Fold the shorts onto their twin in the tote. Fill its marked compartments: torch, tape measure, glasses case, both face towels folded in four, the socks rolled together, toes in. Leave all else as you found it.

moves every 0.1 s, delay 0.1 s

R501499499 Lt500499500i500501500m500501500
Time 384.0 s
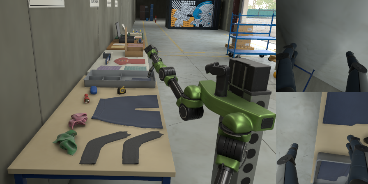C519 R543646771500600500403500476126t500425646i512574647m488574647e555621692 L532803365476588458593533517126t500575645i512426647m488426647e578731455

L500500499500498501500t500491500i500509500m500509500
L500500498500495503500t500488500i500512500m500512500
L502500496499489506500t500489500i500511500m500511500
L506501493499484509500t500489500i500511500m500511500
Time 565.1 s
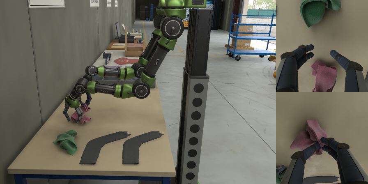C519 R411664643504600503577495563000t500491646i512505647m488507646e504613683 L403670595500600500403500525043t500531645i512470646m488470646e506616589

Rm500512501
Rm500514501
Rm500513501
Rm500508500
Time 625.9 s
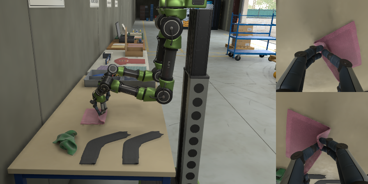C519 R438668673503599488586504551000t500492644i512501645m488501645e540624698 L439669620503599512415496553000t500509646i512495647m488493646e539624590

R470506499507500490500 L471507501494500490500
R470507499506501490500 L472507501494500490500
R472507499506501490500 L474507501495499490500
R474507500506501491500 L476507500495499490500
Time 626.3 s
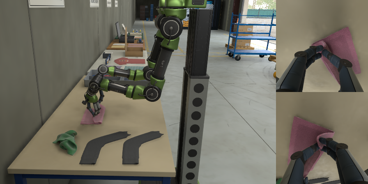C519 R428671674515599494586490550000t500492644i512501645m488501645e523621696 L430671620515599505416510553000t500509646i512495647m488493646e523622592

R476507500506500492500 L478507500495499491500
R478507500505500492500 L479507500495500491500
R479508500505500492500 L481508500495500492500
R480509500505501492500 L482509500496500492500
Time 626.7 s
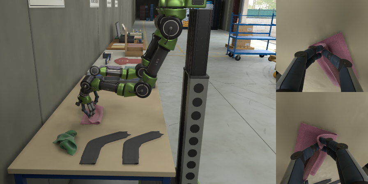C519 R420673674525597500584478549000t500492644i512501645m488501645e509616694 L422674620525597499417522551000t500509646i512495647m488493646e510617595

R481510500505501492500 L483510500496499492500
R484510500505501493500 L484510500496499493500
R487509499503500495500 L487509500497500494500
R491508499502500496500 L491508500498500496500
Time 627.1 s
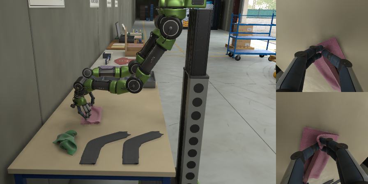C519 R414677675534594504582468547000t500492644i512501645m488501645e497610692 L416677621534594495419532549000t500509646i512495647m488492646e498611598

R493508499502499498500 L493508500498500497500
R495508500502500498500 L495508500
R496507500 L495508500499501498500
R497507500501500498500 L496507500
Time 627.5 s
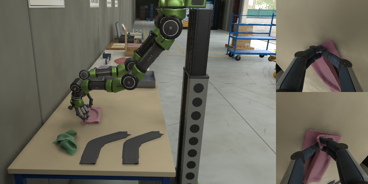C519 R412680675537593507581464547000t500492644i512501645m488501645e490605691 L414680621537592493420536549000t500509646i512495647m488492646e491607599

R497505500 L497505500
R498504500 L499504499499500499500
hold
hold
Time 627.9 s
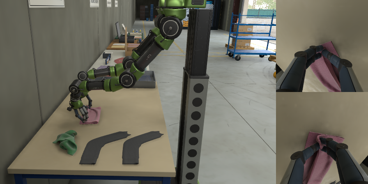C519 R410682675539592507580463547000t500492644i512501645m488501645e486602691 L413682621539592492421537549000t500508646i512495647m488492646e488604600

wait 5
R502500501
hold
hold
hold
R501497500 L501497500
R501494500 L501494500
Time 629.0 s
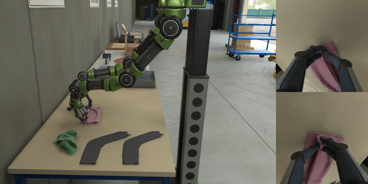C519 R411682675539592507580463547000t500492644i512501645m488501645e486602691 L412682621539592492421538549000t500508646i512495647m488492646e487604600

R500489500 L500490499
R499486500 L499487499
R496488500 L496488498
R494493499 L494493497
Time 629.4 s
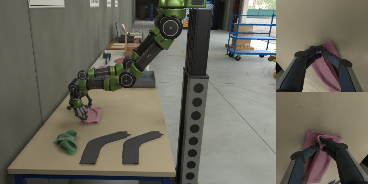C519 R410680675539592507580463547000t500492644i512501645m488501645e487603691 L412680621539592492421538549000t500509646i512495647m488492646e488604600

R493499499 L493499497
R494503499 L493504497
R496507500 L496507498
R499509500 L499509499
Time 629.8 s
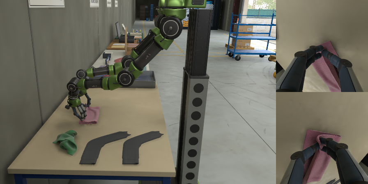C519 R408679674539592507580462547000t500492644i512501645m488501645e484600690 L410679620539592492421538549000t500509646i512495647m488492646e485602600

R501509500 L501509499
R501507500 L501507499
L501504499500500501500
hold
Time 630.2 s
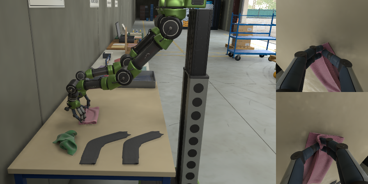C519 R407682674539592507580463547000t500492644i512501645m488501645e482599690 L409682620539592492421538549000t500509646i512495647m488492646e483600600

L502501500
hold
hold
R500499502500500501500t500521488i500484491m500485492 L500500498500500501500t500474484i500519489m500519490
R499499503t500506496i500500497m500501498 L499499497501500501500t500491493i500504495m500505496
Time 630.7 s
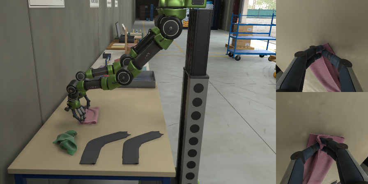C519 R407682674539592507580463547000t500492644i512501645m488501645e482598690 L409682620538592492421537549000t500508646i512495647m488492646e483600600

R497498504499500502500t500488501i500518501m500516501 L498498497501500502500t500511499i500486499m500488499
R497497504499500503500t500481502i500524501m500524502 L497498496501500503500t500518500i500480500m500482500
R496496503498500503500t500480502i500524501m500525502 L497498496501499503500t500521501i500480501m500480501
R497496503498500503500t500489501i500513501m500514501 L497497497501499503500t500518501i500489501m500489501
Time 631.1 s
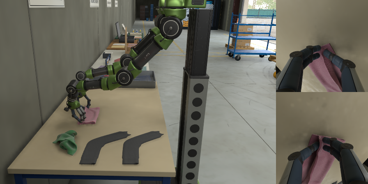C519 R406682675537593506581464547014t500482644i512514646m488513645e482599691 L408682619537593493421535549014t500516644i512485646m488484645e484601600

R496496503498500503500i500505500m500505500 L497497497501499503500t500514501m500497500
R496497503499501503500 L497498497501500503500t500510501
R496498503499501503500t500501500m500499500 L496499497502500503500t500507501
R496498502499501503500 L497499497t500505502
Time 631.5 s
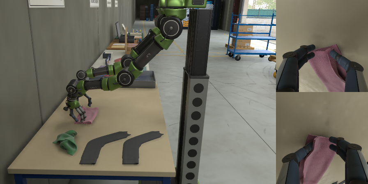C519 R405681676534594504582468547038t500472645i512527646m488527646e483600692 L406681618533594494419532549040t500531644i512474647m488474646e485602599

R497497502498500503500 L497499497502500502500t500503502
R497496502 L498497497501499502500t500501502
R497492502 L497493498t500500501
R496486501499500502500 L497487499501499502500t500498500
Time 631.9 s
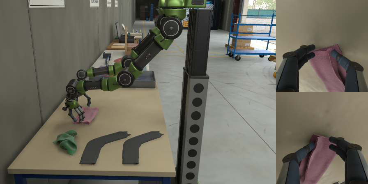C519 R403681677531595503583471547036t500473645i512527646m488526646e484601693 L404681617531595497418529550042t500533646i512474647m488474646e485602598

R499478501496501506500 L499479499503499506500t500497500
R504472501493502512500 L504472499506499512500t500496500
R510468502491503516500 L510468499508498517500t500496499
R514467502491503517500 L514467499508498518500
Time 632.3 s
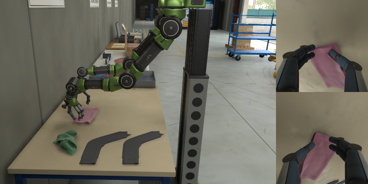C519 R402675677525597500585478547036t500473645i512527646m488526646e489604694 L403676617526597500416522550039t500530646i512474647m488474646e490606597

R512476501493502512500 L512476500506498513500
R507487500 L507486500
R502496500498500502500
hold
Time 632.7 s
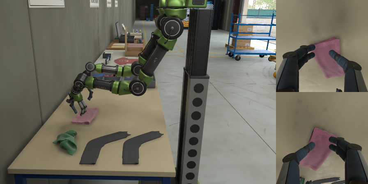C519 R405667677510599492589495546036t500473645i512527646m488526646e501613696 L407667617510599508413504549036t500527645i512474647m488474646e502614594

hold
hold
hold
hold
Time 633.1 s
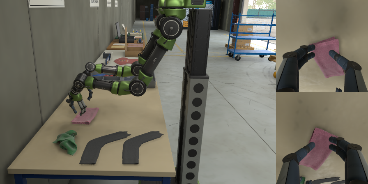C519 R404667678510599491588496546036t500473645i512527646m488526646e502613696 L406667617510599509413504549036t500527645i512474647m488474646e503614594

R502498500 L502499500
L502499500
hold
hold
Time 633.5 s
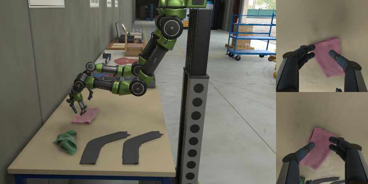C519 R405666678509599491588496546036t500473645i512527646m488526646e502613696 L407667617510599509413504549036t500527645i512474647m488474646e503614594

hold
R503499497500498500500t500492500i500507500m500508500 L503497498
R503499495500495501500 L504496495500501500500
R505499491500491501500 L506494491500502501500
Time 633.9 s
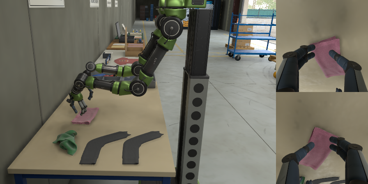C519 R405666677510599491588496547043t500469645i512530646m488529646e502613696 L407667617510599508413504549036t500527645i512474647m488474646e503614594

R506500488501487502500i500503500 L508492487499503501500
R508501484501484502500 L511490483499503501500
R509502481501481503500 L514488480499503501500
R509502480500479503500 L515487478499504501500
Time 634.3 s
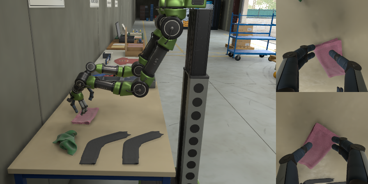C519 R407667673509599493580497559051t500465645i512534646m488534646e502613695 L409664612509599507414504551036t500527645i512474647m488474646e505615592

R509503480500478503500 L515486477499504501500
R509504480500478502500 L515487477499504501500
R509505480500478503500 L515487476499504501500
R509505481500478503500 L515487477499504501500
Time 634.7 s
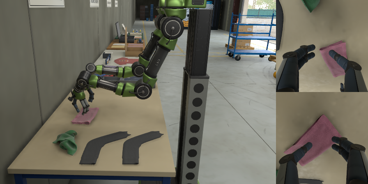C519 R409668666507600496563499577052t500465645i512534646m488534646e502613694 L413660605508600506416503555036t500527645i512474647m488474646e509617590

R509506482500478503500 L516488476498504501500
R509506482501478503500 L516487477498504501500
R508507482501477503500 L516488477499504501500
R508507482500477503500 L515488477499504501500
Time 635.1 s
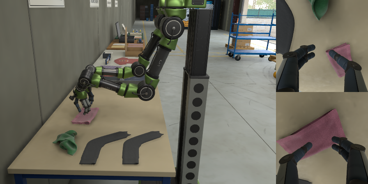C519 R411670660504600498542500591052t500465645i512534646m488534646e502613692 L418656597506600504419503559036t500527645i512474647m488474646e513618588

R508508483500478502500 L515488477499504501500
R508508484500482502500 L515489478498504501500
R508509485500485502500 L514489479498504502500
R507510486500489501500 L514490480498503502500
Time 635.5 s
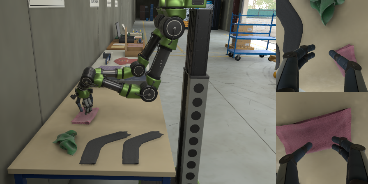C519 R413673655502600500520500598052t500465645i512534646m488534646e501612690 L422652589505600503422502562036t500527645i512474647m488474646e516619586

R507512486500491501500 L513490481498502503500
R506514488500493501500 L513491482498502503500
R505516490500494501500 L512492483498502503500
R504515493500496501500 L511493486
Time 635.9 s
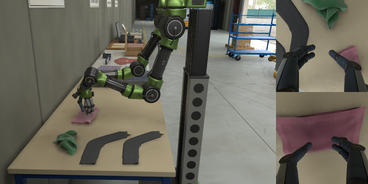C519 R415677650501600500509500600052t500465645i512534646m488534646e500611688 L426649582502600501424501564036t500527645i512474647m488474646e519620584

R503513496500497501500 L509494489
R502510499 L507496493
R501508501500499500500 L505497495
R501506501 L504498497
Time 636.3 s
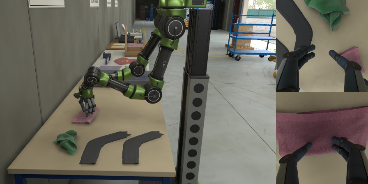C519 R415682648500600500506500600052t500465645i512534646m488534646e499611687 L428648578500600500424500565036t500527645i512474647m488474646e521621584

R501504501 L503498498
hold
hold
hold
hold
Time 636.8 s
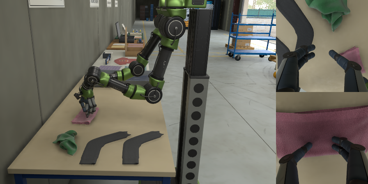C519 R415683648500600500506500600052t500465645i512534646m488534646e499611687 L429647577501600500424500565036t500527645i512474647m488474646e521621583

hold
Ri500501501 L500500501
L499500501
hold
Rm500501501
hold
Rt500499501
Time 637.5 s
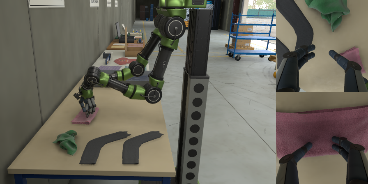C519 R415683648500600500506500600052t500465646i512534647m488534647e499611687 L428648578501600500424500565036t500527645i512474647m488474646e521621583

Rm500501500
Rt500503500i500496500m500496500
R501500501501500500500t500506500i500495500m500495500
R501500500502500500500i500494500m500495500
R501500500503500500500t500506500i500494500m500494500
Rt500506500i500494500m500494500
Rt500506500i500494500m500494500
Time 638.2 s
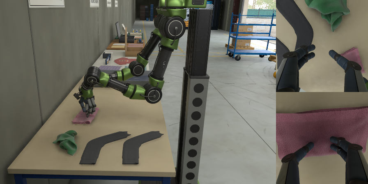C519 R415683649500600502506498600041t500470646i512529647m488529647e499610687 L428648578501600500424500565036t500527645i512474647m488474646e521621583

Rt500506500i500494500m500494500
Rt500506500i500494500m500494500
Rt500506500i500494500m500494500
Rt500506500i500494500m500494500
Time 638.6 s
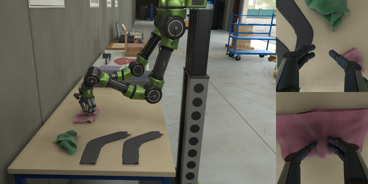C519 R415683649500600503506497600028t500477646i512522647m488522647e499610686 L428648578501600500424500565036t500527645i512474647m488474646e521621583

Rt500506500i500494500m500494500
Rt500506500i500494500m500494500
Rt500506500i500494500m500494500
Rt500506500i500493500m500494500
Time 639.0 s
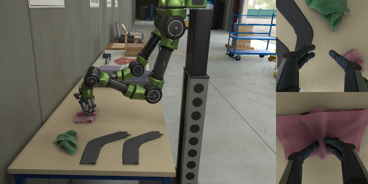C519 R415683649500600503506497600014t500484646i512516647m488515647e499610686 L428648578501600500424500565036t500527645i512474647m488474646e521621583

Rt500506499i500493499m500493499
Rt500502499i500492499m500493499
Ri500492499m500492499
Ri500497499
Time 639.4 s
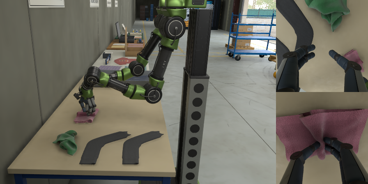C519 R415683649500600503506497600008t500486646i512512648m488512648e499610686 L428648578501600500424500565036t500527645i512474647m488474646e521621583

Rm500492499
Rt500512495i500489495m500490495
Rt500523489i500481491m500483491
Rt500531482i500474487m500476486
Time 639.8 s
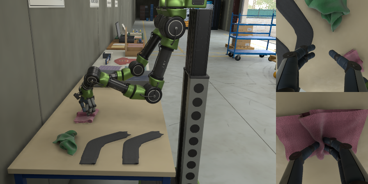C519 R415683649500600503506497600006t500486646i512509647m488508648e498610686 L428648578501600500424500565036t500527645i512474647m488474646e521621583

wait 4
R501497500
R501494501
R501489501499499500500
R501485501
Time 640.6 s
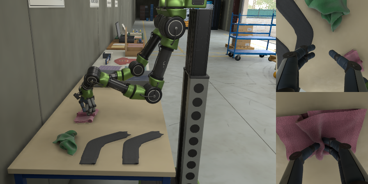C519 R415682648500600503506497600003t500487645i512508647m488508647e499610686 L428648578501600500424500565036t500527645i512474647m488474646e521621583

R501480500499499500500 L501499501
R501477500499498500500
R500475500
R501474501498498500500
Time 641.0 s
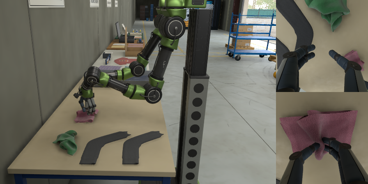C519 R415677648500600502504498600003t500487645i512508647m488507647e499611687 L428648578501600500424500565036t500527645i512474647m488474646e521621583

R501473501i500477488
R501473501498498500500
R501471501
R502469501
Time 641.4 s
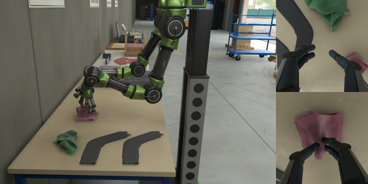C519 R415669649500600500502500600003t500487645i512508647m488507647e500611687 L428648578501600500424500565036t500527645i512474647m488474646e521621583

R504467502
R507466503
R509467504
R511467505
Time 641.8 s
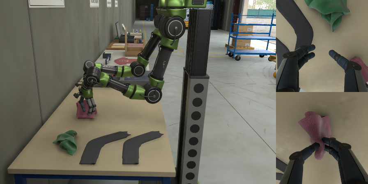C519 R416658649500600500502500600003t500487645i512508647m488507647e500611688 L428648578501600500424500565036t500527645i512474647m488474646e521621583

R512468506
R513469507
R513472507
R512476506
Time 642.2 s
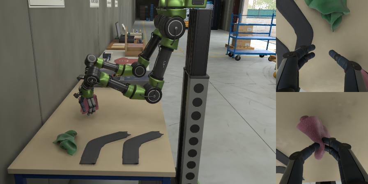C519 R420648650500600500502500600003t500487645i512508647m488507647e502612688 L428648578501600500424500565036t500527645i512474647m488474646e521621583

R510481504
R507486503
R505491502
hold
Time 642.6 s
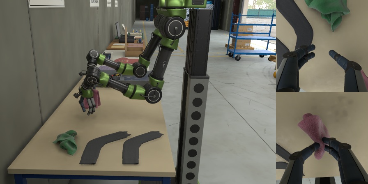C519 R423641652500600500501500600003t500487645i512508647m488507647e503613689 L428648578501600500424500565036t500527645i512474647m488474646e521621583

hold
hold
hold
hold
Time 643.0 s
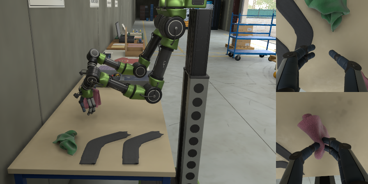C519 R423640652500600500501500600003t500487645i512508647m488507647e503613689 L428648578501600500424500565036t500527645i512474647m488474646e521621583

R500500501
R499500501
hold
hold
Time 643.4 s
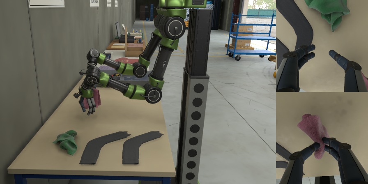C519 R423640652500600500501500600003t500487645i512508647m488507647e503613689 L428648578501600500424500565036t500527645i512474647m488474646e521621583

hold
hold
hold
B500498500
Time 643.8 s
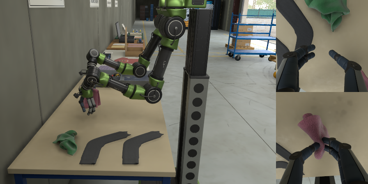C519 R423640652500600500501500600003t500487645i512508647m488507647e503613689 L428648578501600500424500565036t500527645i512474647m488474646e521621583

B500493500
B500485500
B500476500
B500468500
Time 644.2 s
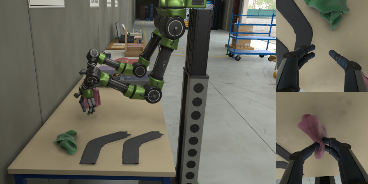C519 R423640654500600500501500600003t500487645i512508647m488507647e503613691 L428648579501600500424500565036t500527645i512474647m488474646e521621586

B500461500
B500454500
B500448500
B500442500
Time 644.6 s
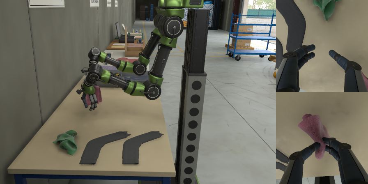C519 R423641670500600500501500600003t500487645i512508647m488507647e503613707 L428648596500600500424500565036t500527645i512474647m488474646e521621602

B500437500
B500433499
B500429499
B500427500
